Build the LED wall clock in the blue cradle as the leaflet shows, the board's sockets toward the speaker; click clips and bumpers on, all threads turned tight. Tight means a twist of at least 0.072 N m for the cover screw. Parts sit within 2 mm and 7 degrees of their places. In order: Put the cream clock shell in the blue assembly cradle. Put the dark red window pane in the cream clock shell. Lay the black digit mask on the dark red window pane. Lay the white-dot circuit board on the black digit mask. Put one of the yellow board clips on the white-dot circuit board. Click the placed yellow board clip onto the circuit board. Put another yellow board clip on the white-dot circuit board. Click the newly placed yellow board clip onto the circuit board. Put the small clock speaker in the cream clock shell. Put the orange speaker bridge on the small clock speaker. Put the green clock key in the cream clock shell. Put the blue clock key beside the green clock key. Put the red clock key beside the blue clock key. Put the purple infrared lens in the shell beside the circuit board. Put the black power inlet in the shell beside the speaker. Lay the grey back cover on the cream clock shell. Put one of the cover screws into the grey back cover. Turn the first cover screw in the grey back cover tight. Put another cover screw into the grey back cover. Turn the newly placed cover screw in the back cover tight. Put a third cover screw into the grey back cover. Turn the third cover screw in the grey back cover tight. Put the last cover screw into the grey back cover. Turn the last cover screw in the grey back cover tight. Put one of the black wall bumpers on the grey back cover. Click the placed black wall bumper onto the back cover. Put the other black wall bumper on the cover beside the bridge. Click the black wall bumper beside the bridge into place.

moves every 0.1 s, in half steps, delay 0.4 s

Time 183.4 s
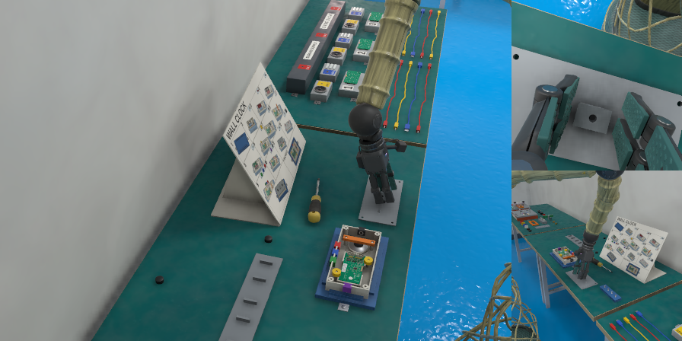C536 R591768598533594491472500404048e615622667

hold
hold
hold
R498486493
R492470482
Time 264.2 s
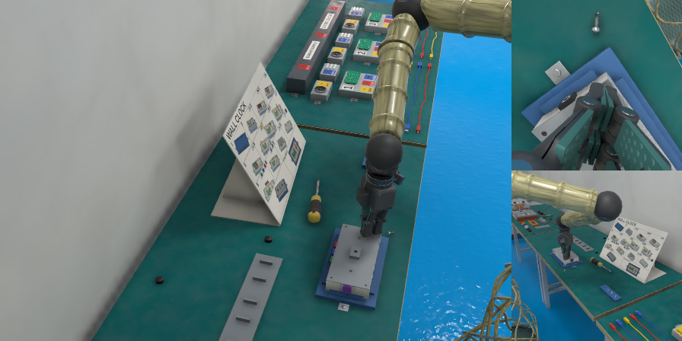C536 R574762551499600500525500403000e608663659

R512502511500606500500e536538508
R513502509501608501500e534538507
R514502505501604501500e531538504
R514502502500598500500e528534501
R508502500500568500500
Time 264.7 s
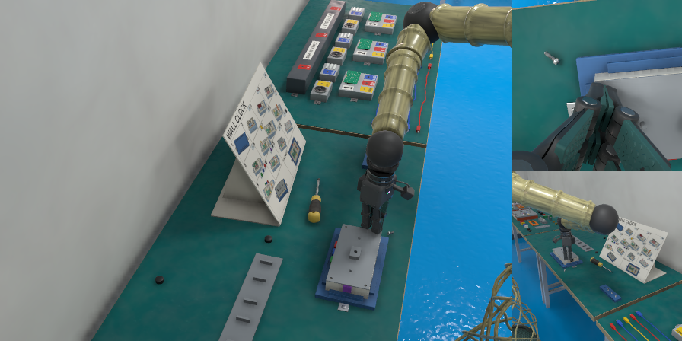C536 R575762555499600502437501422000e617674663

R504502498501528501500
hold
R499502499500500500500
R499502499500500500510
hold
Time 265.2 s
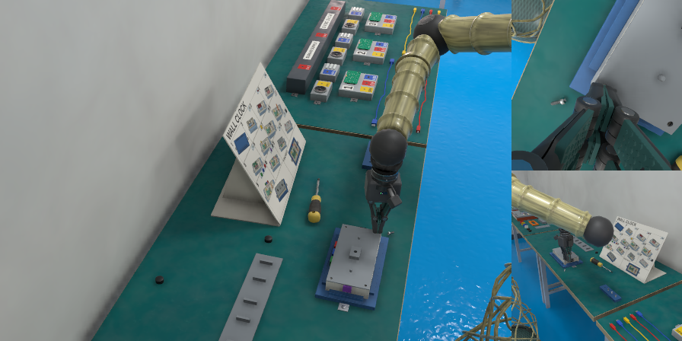C536 R578762556501600502400501509000e625682664

hold
hold
hold
hold
hold
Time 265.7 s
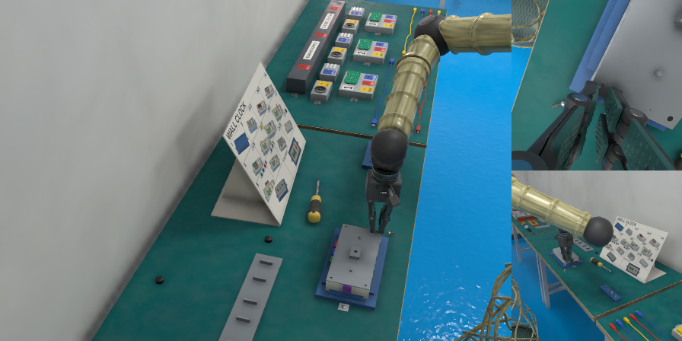C536 R578761556500600502401500513016e626682664

R499504499501490499500
R494502498501458499500
R489500498500422500500e477474498
R486500495500400500500e471468496
R485500492501392499500e466466493
R487500488501390499500e463464491
R488500487500392500500e465464491
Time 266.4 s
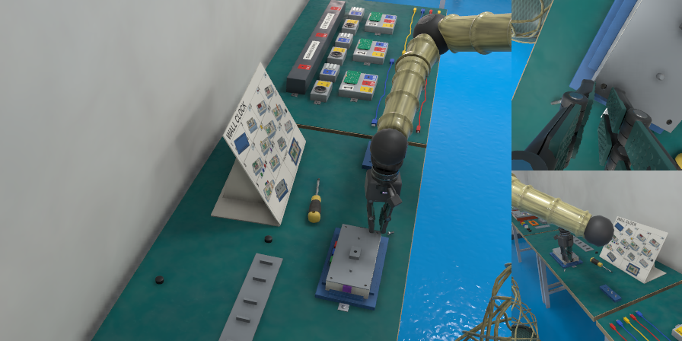C536 R578761556500600502400500500016e624681664

R492500485500392500500e464462489
R495500485500392500500e465464488
R499500483501392499500e464464487
R502500483501390499500e464464484
R503500481500388500500e465460485
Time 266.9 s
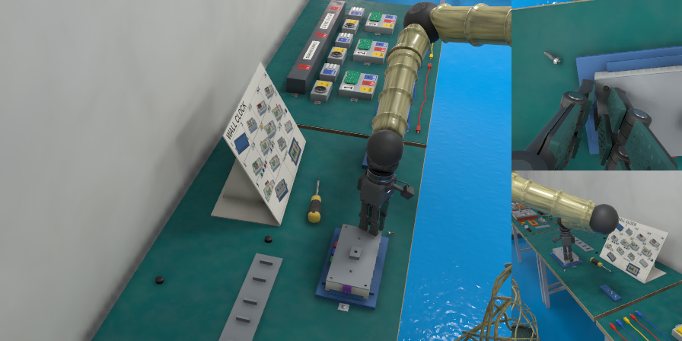C536 R574761554498600501444500417016e616672662

R507500483500386500500e467458486
R512500487500386500500e466456484
R514500491501388499500e468454485
R515500492501388499500e468454482
R515500495499388499500e472452483
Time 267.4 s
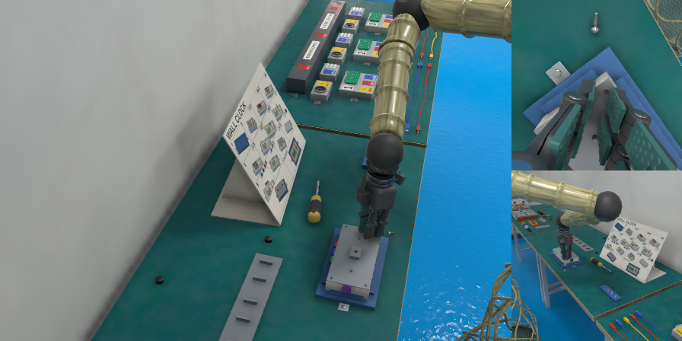C536 R574762550498600499543500410016e606661659

R515500498499388499500e474450485
R514500502500390500500e473450482
R514500505500392500500e473448479
R513500506501394499500e473448479
R510500509501394499500e471446472
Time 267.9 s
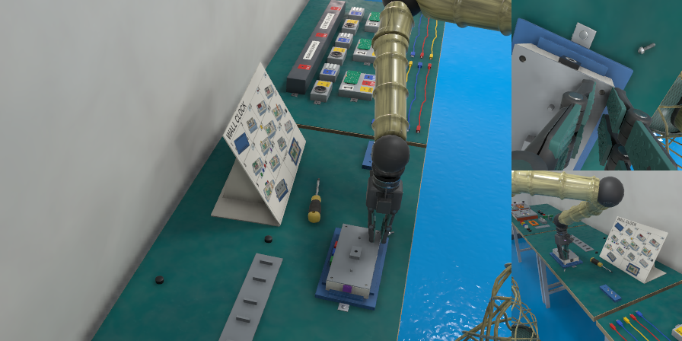C536 R577762548500600499599500484016e597649654

R509498511500392500500e474444472
R505500512500392500500e473442468
R502500515501392499500e471438463
R499498516501392499500e469434456
R495500514501390499500e467436449
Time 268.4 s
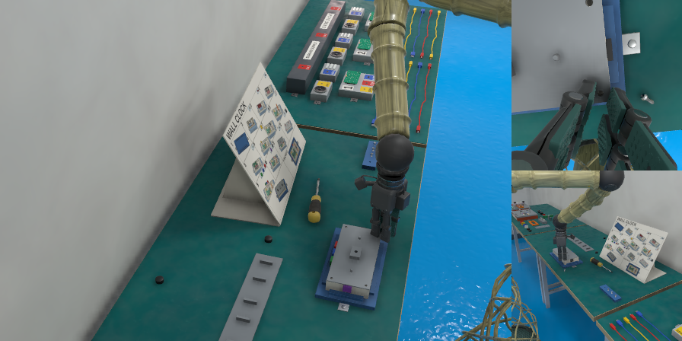C536 R581762549502600499565500576016e590635648

R494500513501390499500e466434442
R491502510500396500500e465438434
R491504508500418500484e471452442
R496504504501456499500e484476470
hold
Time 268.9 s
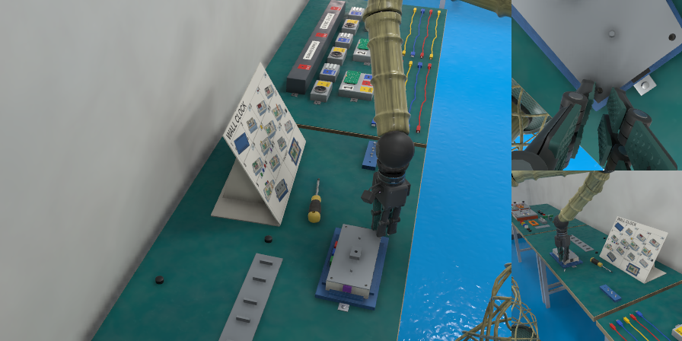C536 R582762553502600501469500595016e582618637

hold
hold
hold
hold
hold
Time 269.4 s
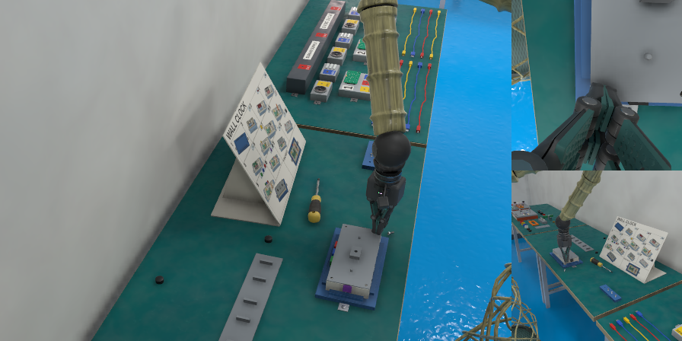C536 R580762556502600502415500553000e577608627

R501500499500516500500
R505500494500552500500e518534537
R509500490500586500500e529554558
R509500490500604500500e533562562
R506500487500610500500e534568558
